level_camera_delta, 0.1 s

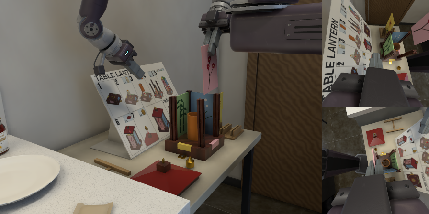R 146 55 852, -32 83 -45, -80 2 60, 6. L -74 124 886, 54 69 49, 67 0 -74, 0. Base. Camera 387, -1 26 97, 100 3 0

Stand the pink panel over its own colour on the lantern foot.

R491500487500501500494 L500500500500500500501 B500500500
